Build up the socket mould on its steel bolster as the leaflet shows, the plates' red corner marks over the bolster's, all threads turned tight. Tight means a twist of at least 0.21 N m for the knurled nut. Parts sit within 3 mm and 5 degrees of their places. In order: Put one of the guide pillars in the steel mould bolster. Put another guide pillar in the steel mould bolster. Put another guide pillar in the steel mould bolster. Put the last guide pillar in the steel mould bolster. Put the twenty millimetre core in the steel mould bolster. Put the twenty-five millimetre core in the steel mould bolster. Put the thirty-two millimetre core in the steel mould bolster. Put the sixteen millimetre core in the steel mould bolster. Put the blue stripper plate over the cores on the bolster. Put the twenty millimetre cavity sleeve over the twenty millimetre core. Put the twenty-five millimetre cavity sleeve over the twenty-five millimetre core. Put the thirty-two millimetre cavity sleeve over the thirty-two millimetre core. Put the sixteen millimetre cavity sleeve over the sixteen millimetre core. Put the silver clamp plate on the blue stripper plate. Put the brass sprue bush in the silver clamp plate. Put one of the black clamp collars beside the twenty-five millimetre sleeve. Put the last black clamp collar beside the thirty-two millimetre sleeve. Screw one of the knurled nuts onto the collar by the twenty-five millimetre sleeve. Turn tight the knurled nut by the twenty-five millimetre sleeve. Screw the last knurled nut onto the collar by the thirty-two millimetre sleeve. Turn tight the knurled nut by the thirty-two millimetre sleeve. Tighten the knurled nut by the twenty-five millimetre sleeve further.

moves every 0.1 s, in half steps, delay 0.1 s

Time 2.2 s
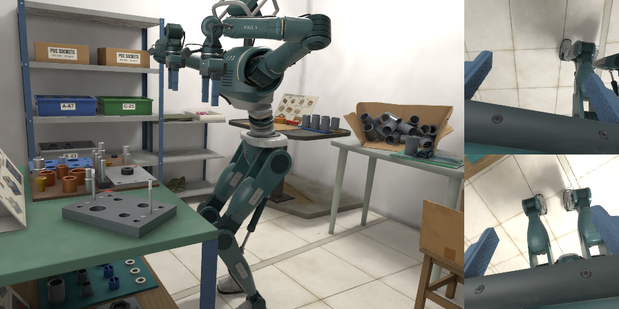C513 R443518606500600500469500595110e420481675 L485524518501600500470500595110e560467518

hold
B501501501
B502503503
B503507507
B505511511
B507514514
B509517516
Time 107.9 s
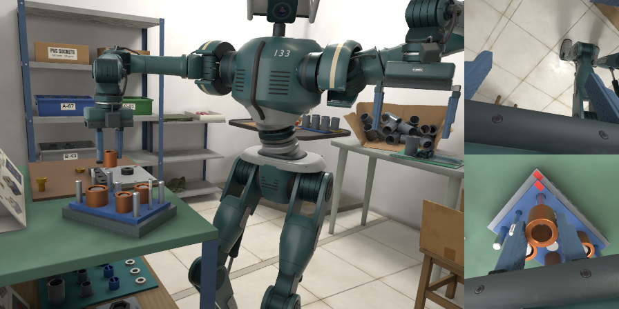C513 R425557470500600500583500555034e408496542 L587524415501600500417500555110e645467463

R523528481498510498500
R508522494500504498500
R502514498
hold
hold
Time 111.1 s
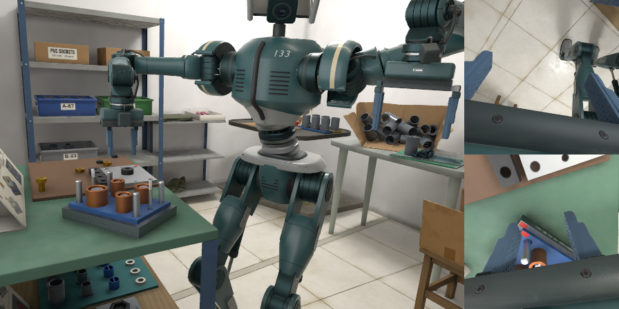C513 R425560496499600499588501547052e408497569 L587524415501600501417500555110e645467463

R481532601
R481538595
R483544587
R488546569
R492542538
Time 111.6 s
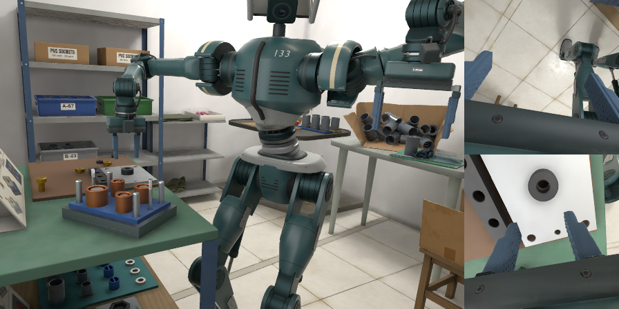C513 R420570523499600499588501547052e417498596 L587524415501600500417500555110e645467463

R495530516
hold
R500502502
hold
hold
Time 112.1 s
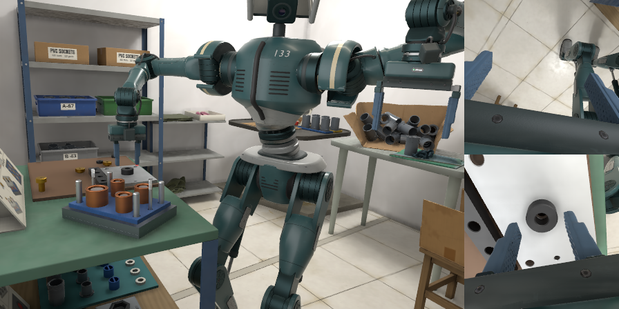C513 R419577528499600499588501547052e420497599 L587524415501600500417500555110e645467463

R500516498
R500530498
R500532500
R500524500500500500460
R502514500502500500460
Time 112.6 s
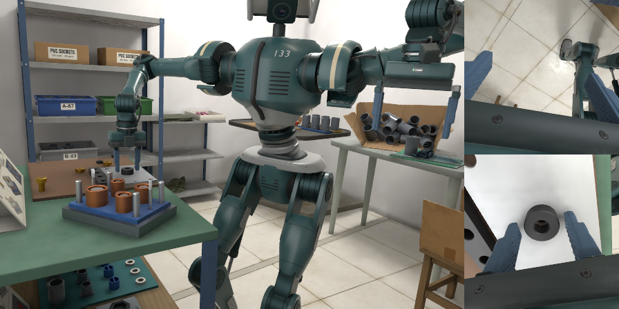C513 R419582528500600499588501547052e418498598 L587524415501600500417500555110e645467463

R500506500500500500460
R500502500500500500460
hold
hold
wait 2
R502474496
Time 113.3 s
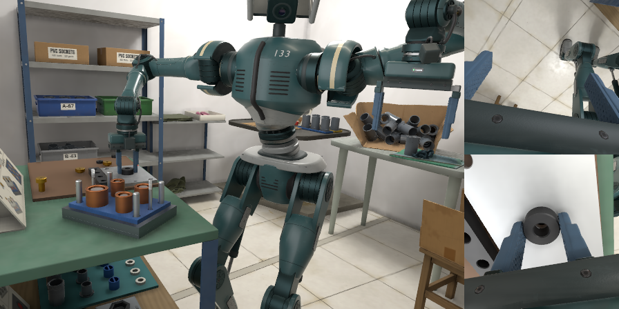C513 R419583528499600500588501547040e418498597 L587524415501600500417500555110e645467463

R503446486500496500500
R508426458498490500500
R516420433500486502500
R520428417500482502500
R521440411498480500500e461494416
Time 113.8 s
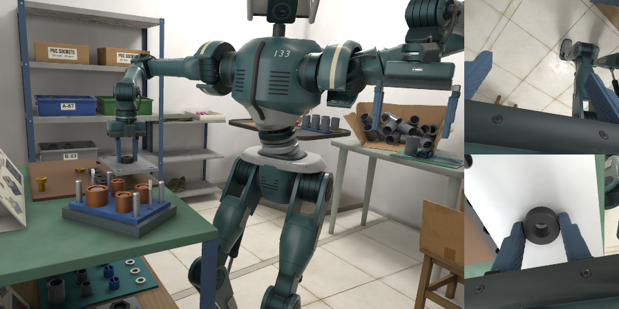C513 R421570520499600500585500552040e415498592 L587524416501600500417500555110e645467463

R523450407498478500500
R523456405498478500500
R523462403500478500500
R523466403500478500500
R525470401498478500500
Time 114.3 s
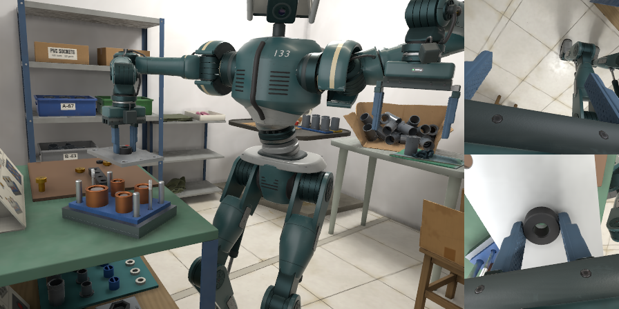C513 R427558494500600500573500569040e407497566 L587524415501600500417500555110e645467463

R525472401498478500500
R525476399498478502500e512486395
R525482401498478502500e519486401
R525488405500478500500e525496405
R521496413500480500500e528498418
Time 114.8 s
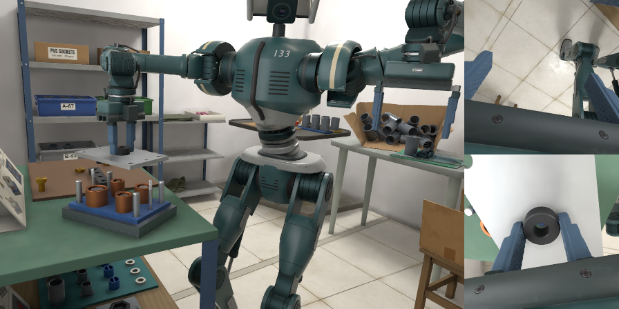C513 R434552467499600500556501583040e409494537 L587524415501600500417500555110e645467463

R515510437498486500500
R508516464498492500500
R503514486498496500500
R500508498
R498502500
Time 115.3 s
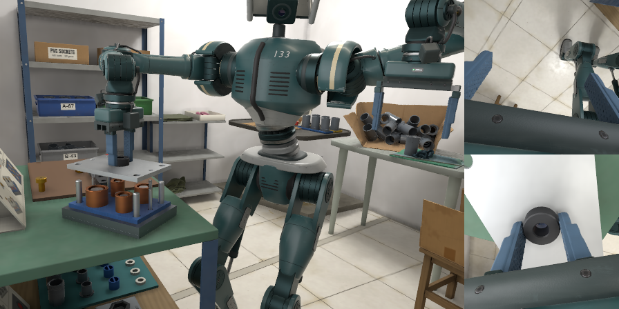C513 R437555452500600500546501589040e414496523 L587524415501600501417500555110e645468463

hold
hold
R502496502
hold
hold
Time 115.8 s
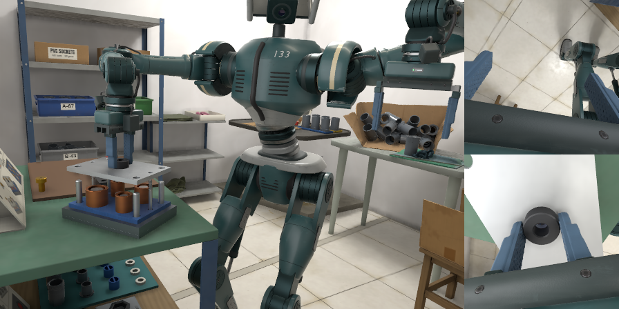C513 R437556452500600499546501589040e414496523 L587524415501600501417500555110e645468463

R500504500
R500514500
R500522502
R500524502
R500522500
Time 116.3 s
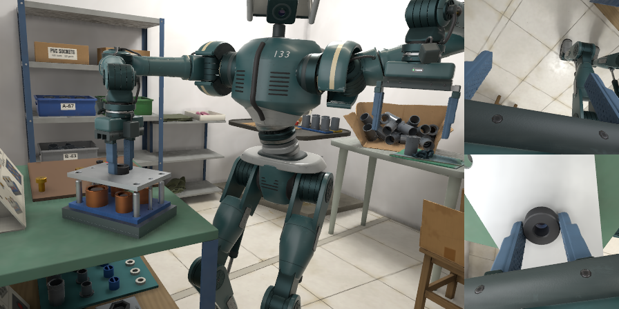C513 R437560452500600499546501589040e414498523 L587524415501600501417500555110e645468463

R500518500
R500516500
R500512500
R502504500
hold
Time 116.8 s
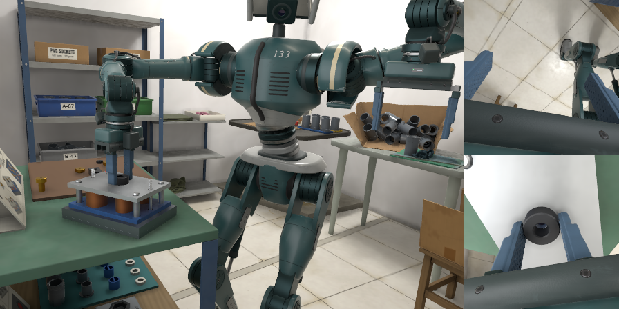C513 R437566452500600499546501589040e414501523 L587524415501600501417500555110e645468463

hold
R500498500
R500502500500500502510
R500502500500500502508
hold
hold
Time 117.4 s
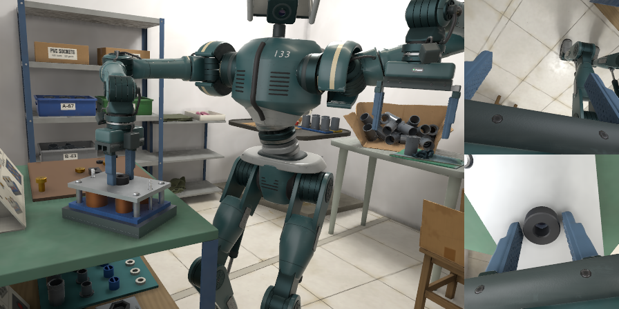C513 R437566452499600500546501589048e414501522 L587524415501600500417500555110e645468463

R500498502
R500482502
R494464502500500498492
R471460514
R447470525
R426484536
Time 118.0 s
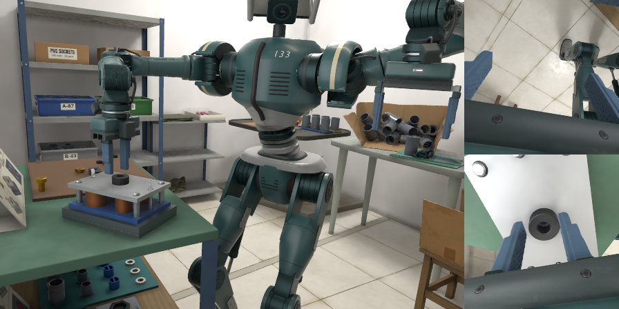C513 R433559454500600499546501589040e413498525 L587524415501600501417500555110e645468463

R414494541500502500500
R410502543
R412508543
R412512543500502500500
R410514543e492498538
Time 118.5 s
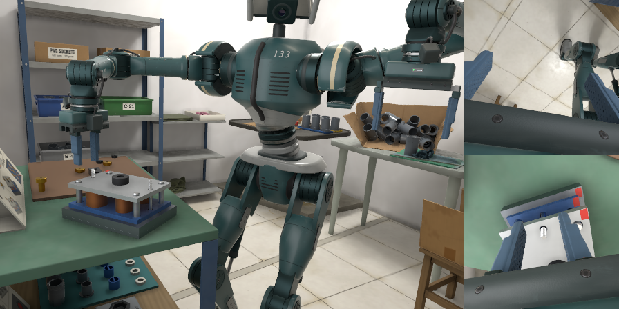C513 R410559465500600499547501588040e408498539 L587524415501600500417500555110e645468463

R410516543
R412518541
R414524541
R416526541500502500500
R422532538
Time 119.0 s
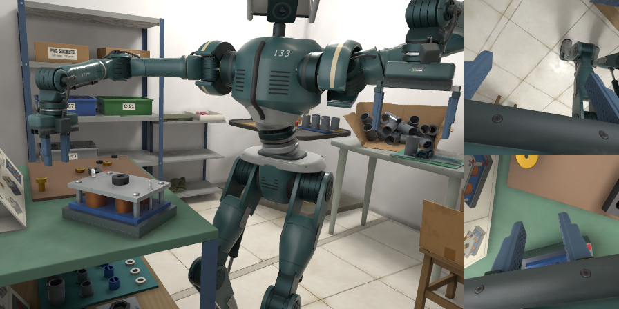C513 R387564476500600499547501588040e407499548 L587524415501600500417500555110e645467463

R432536534
R455536520
R476532509
R492518502
hold
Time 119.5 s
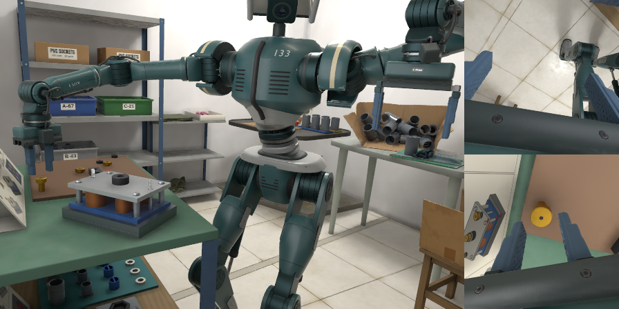C513 R372573483501600499548501588040e407503548 L587524415501600500417500555110e645467463

R500500500
hold
R500502500
R500512500502502502500
R500522502
R500524502
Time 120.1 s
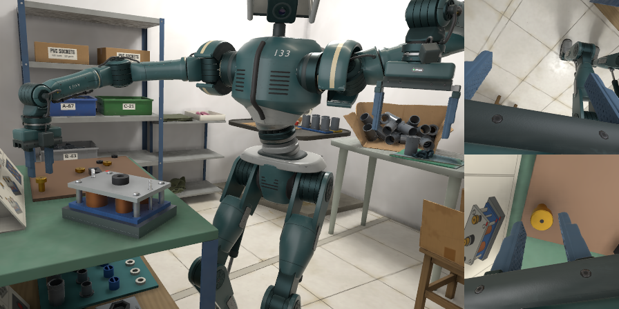C513 R372575483499600500549501587040e407504548 L587524415501600500417500555110e645467463

R500522500500500500460
R500512498
R500504500
hold
hold
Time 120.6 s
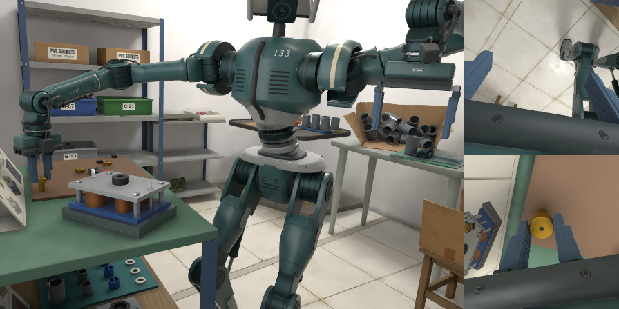C513 R372579483499600500549501587027e408506547 L587524415501600500417500555110e645467463

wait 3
R500502500
R500502502
hold
hold
R506478498
R516454493500502500500
R535436480
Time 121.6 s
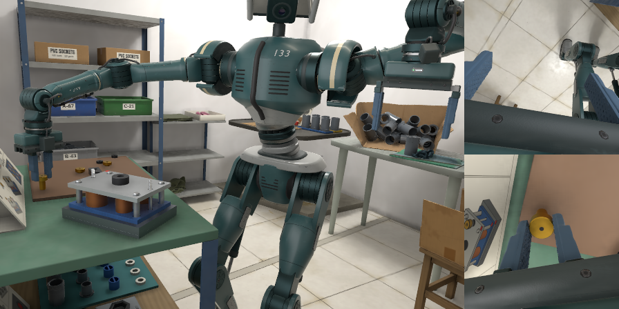C513 R373578483499600500549500587027e408505547 L587524415501600500417500555110e645467463

R559432471500502500500
R570438464500502500500
R574448464500504500500e499474490
R578454462
R582458462500504498500
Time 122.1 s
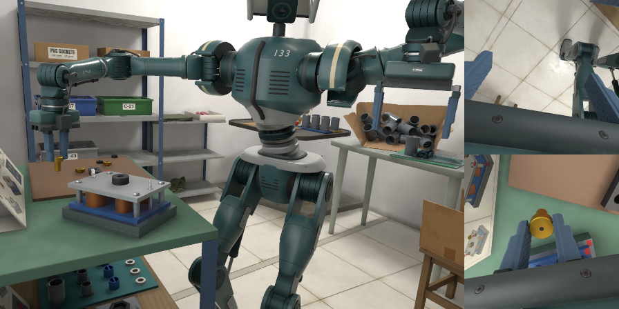C513 R390560475498600500551501586027e407498548 L587524415501600500417500555110e645467463

R584462459
R584464459500504500500
R586468459500504500500
R586472457500504500500
R586478457
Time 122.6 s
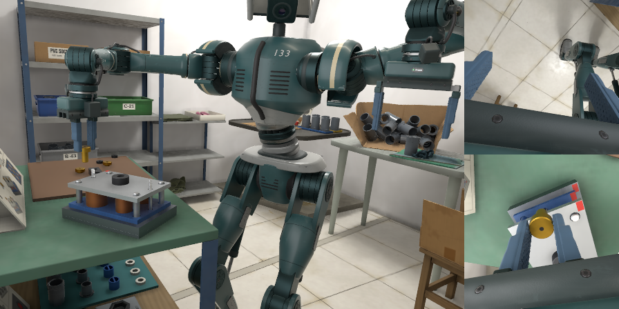C513 R413550464499600500554501584027e408495540 L587524415501600500417500555110e645467463

R586484459500504498500e517488445
R582496462e519488447
R574508464500502500500
R551520475500502500500
R525526489
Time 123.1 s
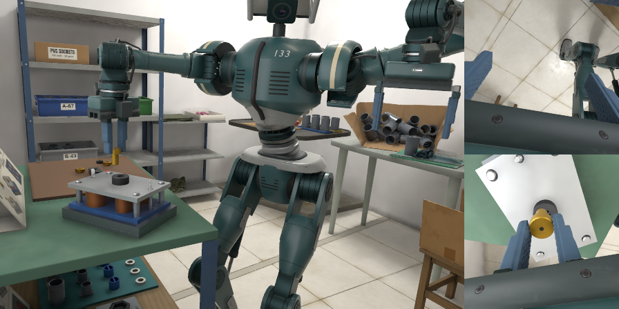C513 R435549453499600500557501582027e413492525 L587524415501600501417500555110e645467463

R508522498
R502512500
hold
hold
hold
R500508500
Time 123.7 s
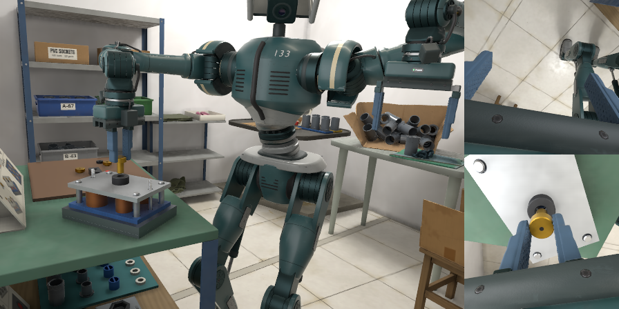C513 R437553452499600500557500582027e414494523 L587524415501600500417500555110e645467463

R500520498
R500530498
R500534500
R500530500498502500500
R500522500
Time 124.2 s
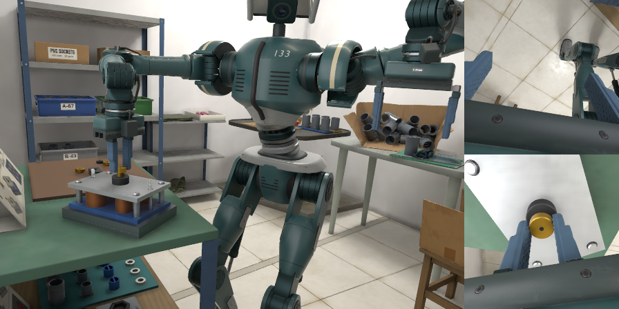C513 R437560452499600500557500582027e414497523 L587524415501600500417500555110e645467463

R500510500
R500504500
hold
hold
R500502500500500500510
R500502500500500500509
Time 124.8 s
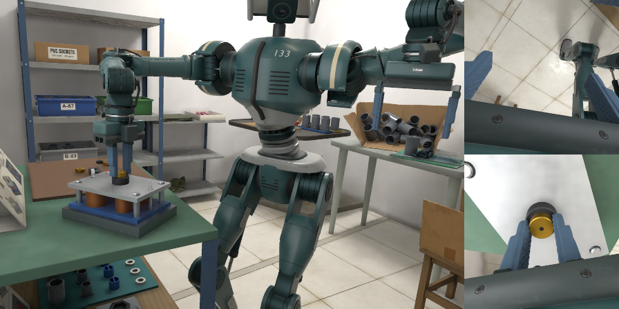C513 R437562452499600499558501581027e414499523 L587524415501600500417500555110e645467463

hold
hold
R498490502
R496470506
R487460527
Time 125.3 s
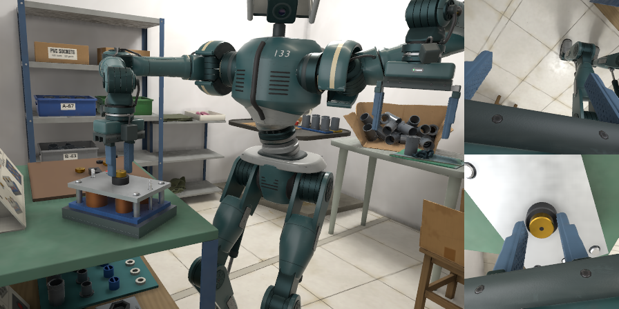C513 R437560452499600499558501582036e414498523 L587524415501600500417500555110e645467463

R471468560
R460482582
R455494591
R455502593
R455508595
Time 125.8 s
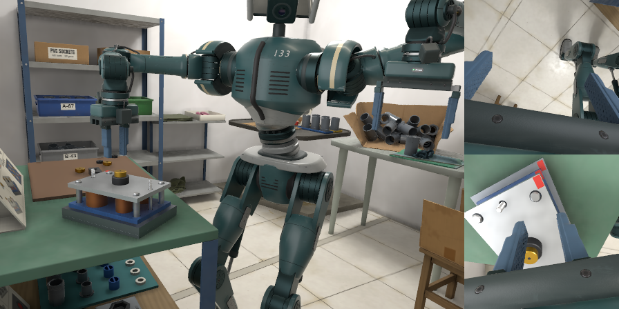C513 R428555471499600499558502581036e408495541 L587524415501600501417500555110e645467463

R455512595
R455514593
R455514593
R453516593
R455518593
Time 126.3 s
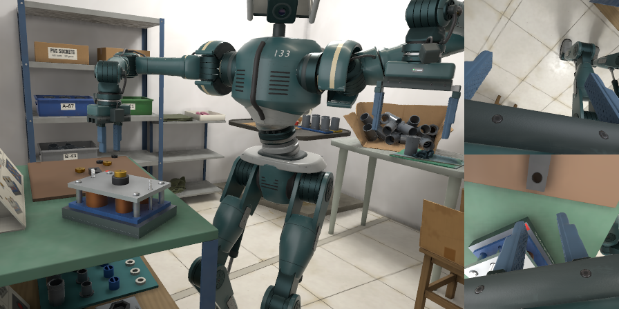C513 R415558497499600499558502582036e408497569 L587524415501600501417500555110e645467463

R455520593
R455520593
R455520593
R455522593
R455524591
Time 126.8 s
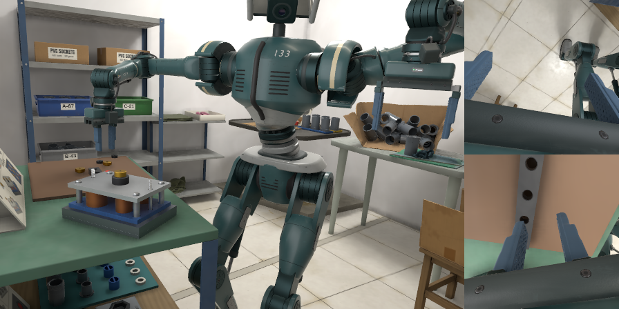C513 R404563520499600499558501582036e416497594 L587524415501600501417500555110e645467463

R457526592e541500558
R457526592e541502550 Le500498500
R457528590e536500542
R455532589500498500500e532496532
R459536586e525498527
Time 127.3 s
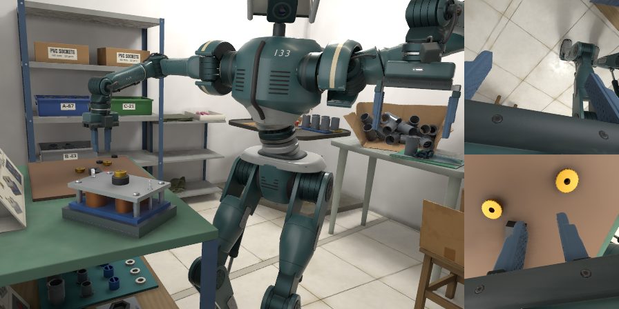C513 R391571548499600499558501582036e428496610 L587524415501600500417500555110e645467463

R460536580
R469536564
R482534541
R491524519
R496512504
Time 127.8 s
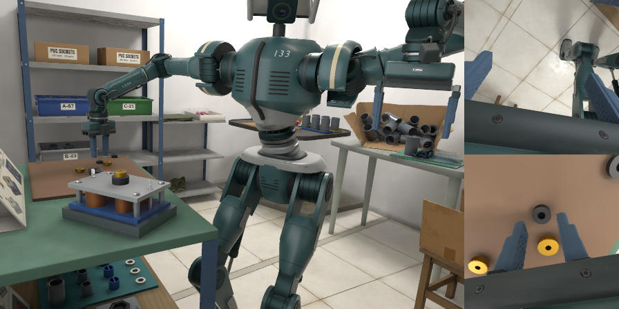C513 R383581565500600499557501582036e432496614 L587524415501600500417500555110e645467463

hold
R500500500
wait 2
R500510500
R502518500500502498500
R502520500
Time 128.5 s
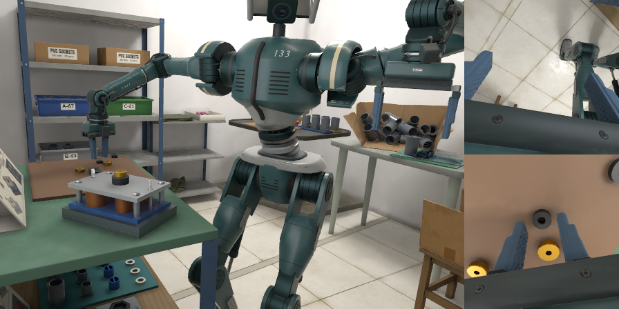C513 R382583565499600499557501582036e431496613 L587524415501600500417500555110e645467463

R500516500500500500464
R500510500
hold
hold
hold
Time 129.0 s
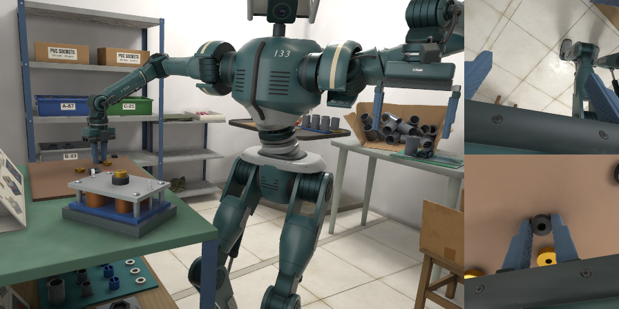C513 R382586565500600499558501582023e430496612 L587524415501600500417500555110e645467463

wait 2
R506478492
R513458479
R528450454e502504506
R542454432e496506496
R550460419e485506485
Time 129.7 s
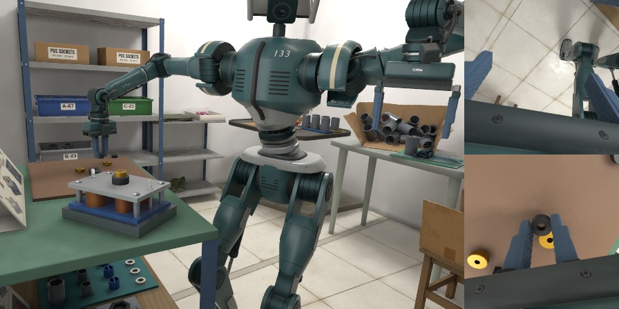C513 R385580562500600499558501582023e431496613 L587524415501600500417500555110e645467463

R552466415
R553470413
R555474413
R553476413
R553476411
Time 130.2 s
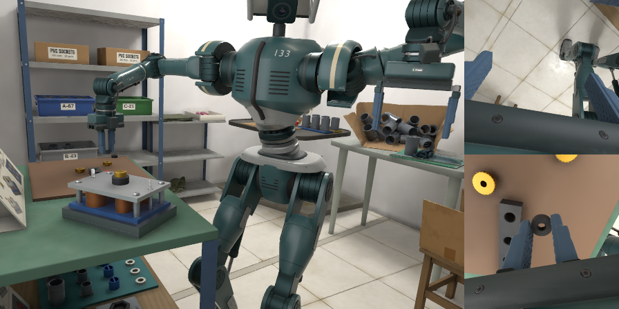C513 R400569537500600500558501582023e424497606 L587524415501600500417500555110e645467463

R555478411
R555478411
R555480411
R553482411
R553482411e469496404
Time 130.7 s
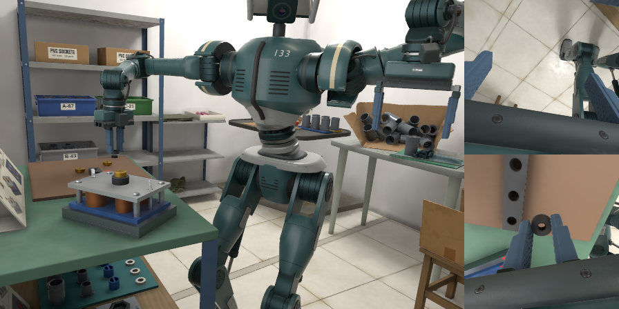C513 R415563512500600500558500582023e413498586 L587524415501600500417500555110e645467463

R555482411e475492397
R555484411e482492397
R555486411e490494396
R555486411
R553486411
